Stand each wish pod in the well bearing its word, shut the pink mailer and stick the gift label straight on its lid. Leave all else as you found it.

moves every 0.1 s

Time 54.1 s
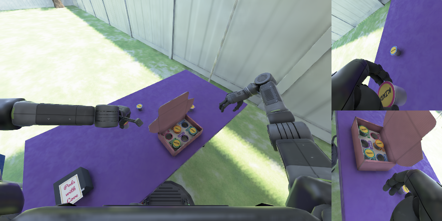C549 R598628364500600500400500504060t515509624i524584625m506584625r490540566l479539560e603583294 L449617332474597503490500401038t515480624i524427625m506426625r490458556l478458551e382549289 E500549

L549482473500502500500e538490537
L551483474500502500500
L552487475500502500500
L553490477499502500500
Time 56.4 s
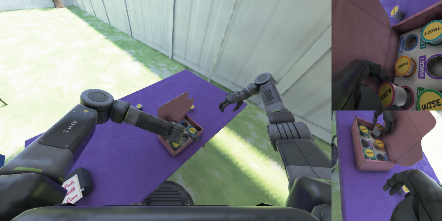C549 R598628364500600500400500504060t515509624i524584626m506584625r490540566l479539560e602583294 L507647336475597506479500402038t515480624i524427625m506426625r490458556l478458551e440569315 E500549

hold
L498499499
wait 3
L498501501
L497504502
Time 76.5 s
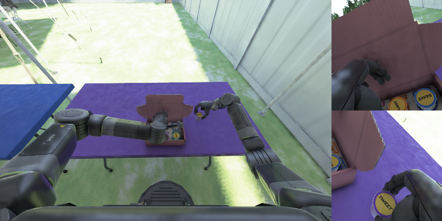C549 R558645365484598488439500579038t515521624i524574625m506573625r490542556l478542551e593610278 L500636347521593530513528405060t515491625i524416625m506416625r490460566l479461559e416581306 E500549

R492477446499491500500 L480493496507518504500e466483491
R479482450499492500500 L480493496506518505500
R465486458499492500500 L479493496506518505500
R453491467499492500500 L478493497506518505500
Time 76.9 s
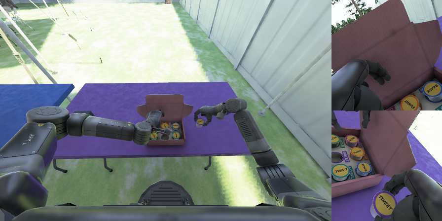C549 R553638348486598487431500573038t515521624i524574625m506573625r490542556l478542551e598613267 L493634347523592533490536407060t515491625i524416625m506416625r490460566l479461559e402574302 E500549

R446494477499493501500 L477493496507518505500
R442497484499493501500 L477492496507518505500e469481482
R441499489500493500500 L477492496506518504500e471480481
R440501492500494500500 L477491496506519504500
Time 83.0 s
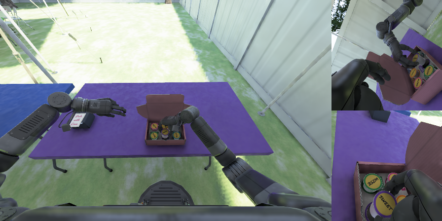C549 R500648336489598482417500556038t515521624i524574625m506573626r490543556l478542551e573621274 L438612342538586535408537508060t515491625i524416625m506416625r490460566l479461559e373584258 E500549

hold
hold
hold
R501500500
hold
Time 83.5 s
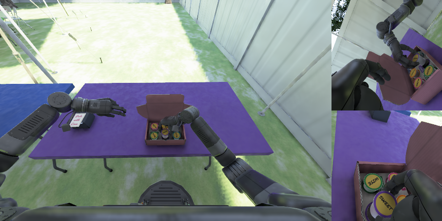C549 R500648336489598482417500556038t514521624i524574626m506573626r490543556l478542551e573621274 L438612342538586535408537508060t515491625i524416625m506416625r490460566l479461559e373584258 E500549

Rt501507499m500496499
hold
hold
R501503500
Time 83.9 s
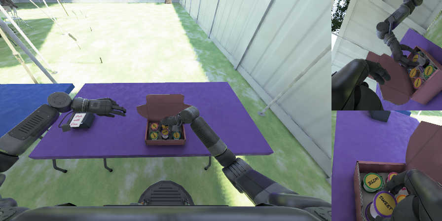C549 R500648336489598482417500556038t515521624i524574626m506573626r490543556l478542551e573621274 L438612342538586535408537508060t515491625i524416625m506416625r490460566l479461559e373584258 E500549

R502509501
R502515500
R501517500
R501517499
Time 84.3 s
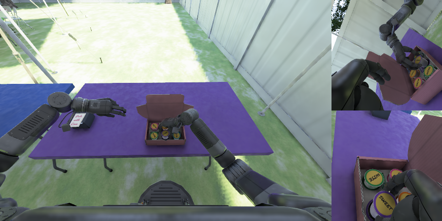C549 R501652337489598482417501556038t515521624i524574626m506573626r490543556l478542551e573622273 L438612342538586535408537508060t515491625i524416625m506416625r490460566l479461559e373584258 E500549

R501515499t502507499
R501510499501500500500
hold
hold
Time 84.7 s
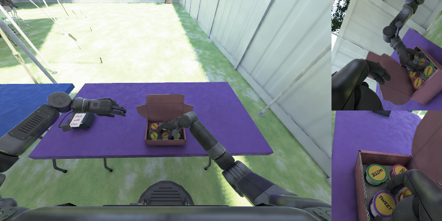C549 R500658337489598483417500556038t516520624i524574626m506573626r490543556l478542551e573623272 L438612342538586535408537508060t515491625i524416625m506416625r490460566l479461559e373584258 E500549

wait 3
R501498499
hold
hold
R501499500
hold
hold
Rt500505499i499497499m500498499
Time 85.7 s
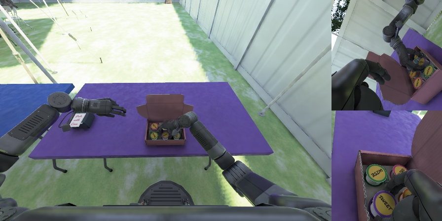C549 R501658337489598483417500556038t516520624i524574626m506573626r490543556l478542551e573623272 L438612342538586535408537508060t515491625i524416625m506416625r490460566l479461559e373584258 E500549

R501500499t500502500i500499500m500499500
R501499499t500499500i500501500m500501500
R501498500t500499500i500502500m500502500
R501494500t500498500i500502500m500502500
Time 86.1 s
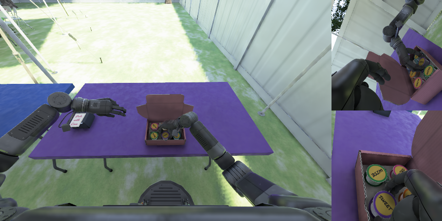C549 R501658337489598483417500556041t516519624i524576626m506574626r490543556l478542551e573623272 L438612342538586535408537508060t515491625i524416625m506416625r490460566l479461559e373584258 E500549

R501490500t500498500i500503500m500503500
R501484499t500494500i500506500m500507500r500499502l500499501
R501478499t500491500i500508500m500509500r500499504l500499503
R505468500502499501500i500506500l501498506
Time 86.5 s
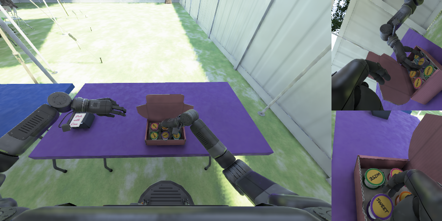C549 R501652337489598483417500556053t516513624i524582626m506581626r490542558l478541552e573622273 L438612342538586535408537508060t515491625i524416625m506416625r490460566l479461559e373584258 E500549

R512461500504497502500r500499506e508494506
R526460501508493503500l500500502
R538464502512489504500r500499505l500500502
R548469503515487505500t499500500r500500502
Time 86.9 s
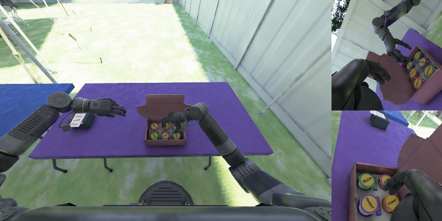C549 R507639337487599490414494551061t516509624i524585626m506585626r490541563l478540556e581619273 L438612342538586535408537508060t515491625i524416625m506416625r490460566l479461559e374584258 E500549

R550473503515487505500r500500502
R551475503515487505500l501500502
R551476503515487505500i500499500
R552475504515487505500e530488486
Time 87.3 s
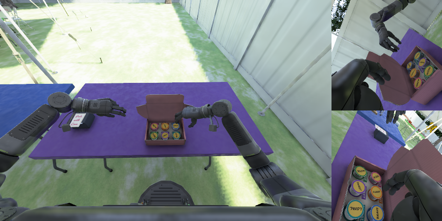C549 R528627340479597510407477529061t515509624i524585626m506585626r490541566l479539559e596614268 L438612342538586535408537508060t515491625i524416625m506416625r490460566l479461559e373584258 E500549

R552476504515487505500
R552476504515487505500
R552476504515487505500
R552477504515487505500
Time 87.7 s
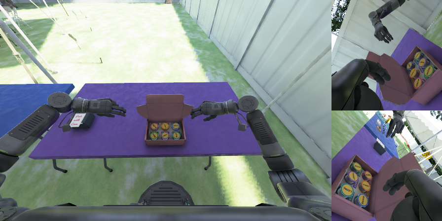C549 R549618342469592526406467506060t515509624i524584626m506585626r490541566l479539559e607609263 L438612342538586535408537508060t515491625i524416625m506416625r490460566l479461559e373584258 E500549

R548478504514487505500
R531485503510491503500
R512493501
hold
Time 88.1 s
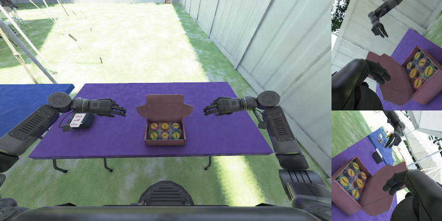C549 R561611343461586534408463490060t515509624i524584626m506585626r490541566l479539559e610606263 L438612342538586535408537508060t515491625i524416625m506416625r490460566l479461559e373584258 E500549

hold
hold
hold
hold
R500501500
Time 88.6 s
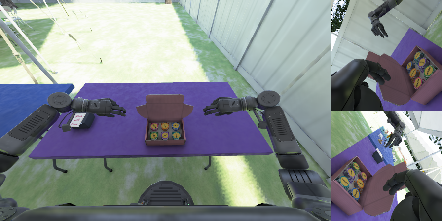C549 R561611343462586534408463490060t515509624i524584626m506585626r490541566l479539559e610606263 L438612342538586535408537508060t515491625i524416625m506416625r490460566l479461559e373584258 E500549

hold
hold
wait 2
Lt500502500i499496501m500505498
Lt500509501i496489501m499519490
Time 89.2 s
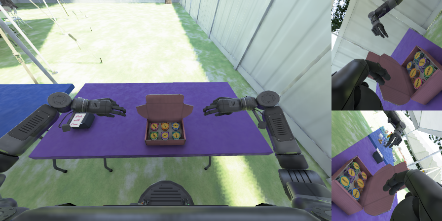C549 R561612343462586534408463490060t515509624i524584626m506585626r490541566l479539559e610606263 L438612342538586535408537508061t515492625i523413626m506419624r490460566l479461559e373584258 E500549

Lt500516500i494483500m499537469
Lt500518498i494484497m500533460
Li495490497m501518463
Lt500506498
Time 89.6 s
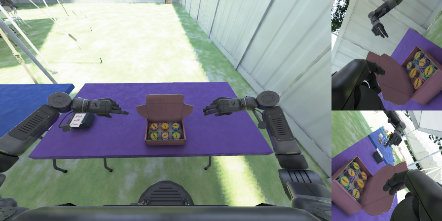C549 R561612343462586534408463490060t515509624i524584626m506585626r490541566l479539559e610606263 L438612342538586535408537508070t515511623i516395624m506456579r490460566l479461559e373584258 E500549

hold
Lm500500497
hold
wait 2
Rt500499500i499503500m500497499
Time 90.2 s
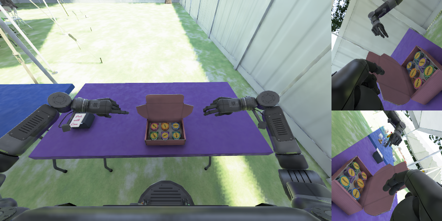C549 R561612343462586534408463490060t515509624i524584626m506585626r490541566l479539559e610606263 L438612342538586535408537508071t515512623i515394623m506456574r490460566l479461559e373584258 E500549

Rt500493501i497509501m499483492
Rt500485500i494515500m499467475
Rt500482499i494517498m500466459
Rt501486498i495512497m500479460
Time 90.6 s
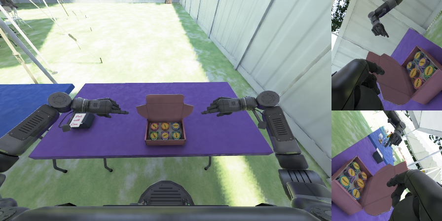C549 R561612343462586534408463490068t515492624i518603625m505547591r490541566l479539559e610606263 L438612342538586535408537508071t515512623i515394623m506456574r490460566l479461559e373584258 E500549

Ri498506498
Rt500498499i498501499m501498491
Rm501499497
hold
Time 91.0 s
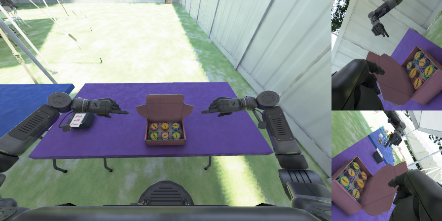C549 R561612343462586534408463490069t515488623i515602625m506544575r490541566l479539559e610606263 L438612342538586535408537508071t515512623i515394623m506456574r490460566l479461559e373584258 E500549

Rm500500499
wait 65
Re510491498
Re520481496
Re525474495
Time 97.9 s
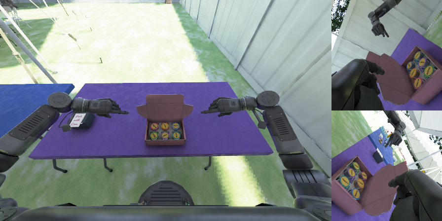C549 R561612343462586534408463490070t515488623i515602625m506543574r490541566l479539559e614603262 L438612342538586535408537508071t515512623i515394623m506456574r490460566l479461559e373584258 E500549

Re523473496
Re521473497
Re515479498
hold
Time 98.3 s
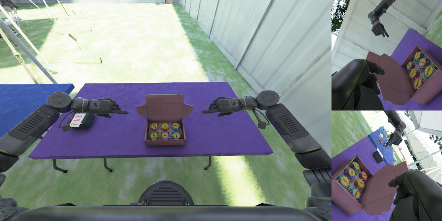C549 R561612343462586534408463490070t515488623i515602625m506543574r490541566l479539559e622593261 L438612342538586535408537508071t515512623i515394623m506456574r490460566l479461559e373584258 E500549

hold
hold
hold
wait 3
R493500508500493500500t500509502i500497501 L507500509500507500500t501491502i500510502
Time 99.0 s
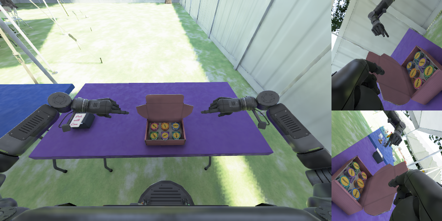C549 R561612343462586534408463490070t515488623i515602625m506543574r490541566l479539559e622592261 L438612342538586535408537508071t515512623i515394623m506456574r490460566l479461559e373584258 E500549

R485501517500486500500t500515502i500491501 L515501518500514500500t501486502i500516502
R479502525500482500500t500516501i500489500 L520502525500518500500t500484501i500517501
R479503526499482500500t500512500i500490499 L520503526499518500500t500488500i500513500
R480502524500482500500t500510500i500491500 L520502524500518500500t500490500i500512500
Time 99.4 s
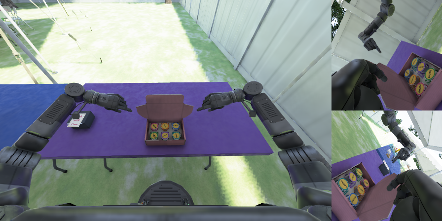C549 R554613351455586525412463471047t515505624i515590625m506543574r490541566l479539559e612594276 L445613349544586526411538527045t515495625i515414625m506456574r490460566l479461559e383590274 E500549

R479501522500481500500t500513500i500488500 L521501523500519500500t500488500i500513500
R479501521500482500500t500513500i500488500 L520500522500518501500t500488500i500512500
R479501522500482500500t500510500i500489500 L520501523500518501500t500490500i500512500
R479503523501482499500t500508500i500488500 L520503523501518500500t500491500i500505500
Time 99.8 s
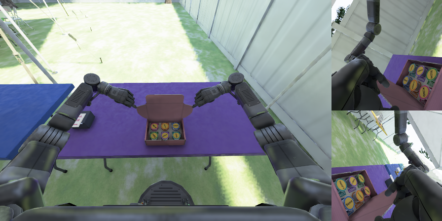C549 R545614361450586511424462447024t515520625i515575626m506543574r490541566l479539559e597590295 L454614359550586512423538551022t515481625i515430625m506456574r490460566l479461559e399588293 E500549

R480504522501482499500t500508500i500492500 L521505521501517500500t500491500i500505500
R485509514500488499500t500503500i500494500 L515510514500511501500t500498499i500505499
R491515505500494500500t500504500i500496500 L509515506500505501500t501487496i502518495m500500498r500500498l500500499
R496520499t500503499i500495499 L504519500t500499500i499500500m500500501r501500500l500500501
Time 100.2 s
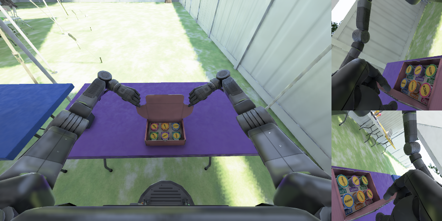C549 R539619365449586503433462436014t515526625i515567626m506543574r490541566l479539559e581581306 L459619364551586505430538561006t516470623i517442623m506456573r490460565l479461559e413583304 E500549

R497519498500501499500t501512497i501487497m500500497r500500498l500500498 L504518498501499500500t501488498i501507498m500500499r500500499l500500499
R498513498500508499500t500501500i499500500m499500500r500499500l500500501 L503512498500492500500t502480494i503515494m500500497r500500497l500500497
R499505497500516499500i500504501m500500501l500500501 L502505497499485501500t502477492i503520492l501500497
R500500496500521500500i499507501r500500501e535527471 L500500496499480501500t499509502i497489503m500500502r500500502l500500502e469518473
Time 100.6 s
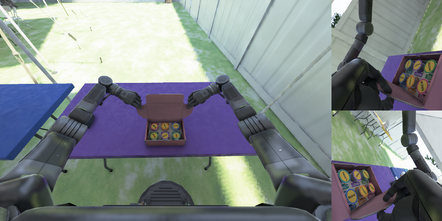C549 R538624365450586508427463443009t515530624i515563625m506543574r490540566l479539559e584587303 L460623364550586509425537554000t514462622i518446622m506456571r490460563l479461557e411587300 E500549

R500498494499521500500t500497500i500503500 L501499495499479500500t501513504i497485504m500500502r500500502l500501502
R499498493498521500500 L501499493499479500500t503514504i497484504m500500502r500500502l500500502
R498498492498521499500t501500500 L502499491498479500500t503510502i499492502m500500501r500500501
R498498490497521500500t501501500 L503498490497479501500i500501500
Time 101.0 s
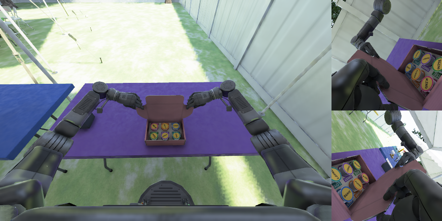C549 R538623364457588521412463470013t514527624i516566625m506544574r490540566l479539560e596595292 L461623362544587523411537527019t515477626i514430627m506456574r490460565l479461559e400594289 E500549

R497498489497521500500t501504500i500498500 L503498490497479500500t502502500i501504499l500500501
R497499490497521500500t502509498i501492498m500500497r500500498l500500498 L504499490497479500500t502499500i501504499
R496499490497521500500t503515496i501487496r500500497l501500497 L504499490497479500500t502497499i500503499
R496499491497520500500t503513497i501490497m500500497r500500497 L505499491497480500500t502495499i499503499e482499479
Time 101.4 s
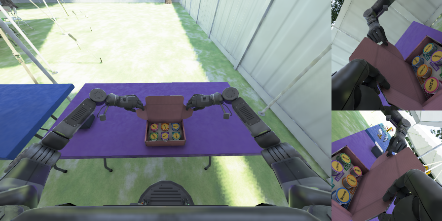C549 R537624361463589528407463494009t513529624i516563624m506544572r490540564l479539558e603600281 L462623360536588529407537503020t514479625i516433626m506457574r490460566l478461560e392596279 E500549

R495499492497521500500t503509498i500493498m500500497r500500497l501501497 L505499492497479500500t503494499
R494498492497521500500t503505499i500497499m500500497r500500497 L506499492497479499500t502491499i500506499l501500499
R494499492497521501500t503503500i499499500m500500497r500500497l500500498 L507499492496479499500t502484497i502512497m500500498r500499498l501500498
R493499492496520502500t503501500i499500501m500500497r500500497l500500498 L507499493496480498500t503478494i503518494m500500497r500500497l501500497
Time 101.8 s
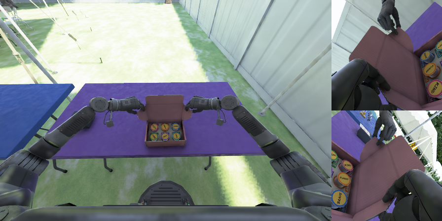C549 R535623358472590533410463522006t512531623i516561624m507544569r490540561l479540555e608601273 L463623357528590534411537475013t513474625i515436625m506457574r490460565l479461559e386595273 E500549

R493499493496520502500t503500500i499501501r500501498 L508499494496480498500t503481495i502515495m500500497r500500497
R492499493495520502500i500502500m499500500r500502500l500501500 L508499494496479498500t503490497i500507498m500500497r500500497l501500497
R492499494495520503500t503500500i500502500m500500502r500501502l500500502 L508498495495479497500t504495499i500501500m500500497r500500497
R491499495495521503500t503500500m500500503r500500503 L508498495495479496500t504498500i500498501m500500497r500500497l500500498
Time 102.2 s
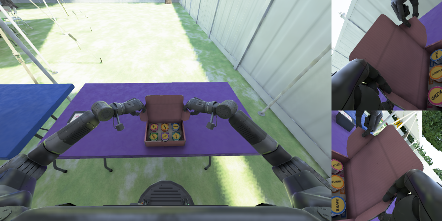C549 R533623356478591535420463547008t512530624i516562624m506544568r490541560l479541554e609603269 L466623355521591536422537450002t512467623i516443623m506456569r490460561l479461555e385596270 E500549

R492499496495521504500i499502501m500500503l500499502 L509498496495480496500t504499500i500496501m500500497r500500497l500500498
R491499496495520504500t503500500r500500502l500499502 L509498497496480496500t503500500i499496501r500499498l500499499
R491500497496520504500m500500502 L509499498496479496500t503501500i499495501r499498500l500499500
R491499498496520504500i500501500m500500502r500500502 L508499499496479495500m500500501r499499502l500499501
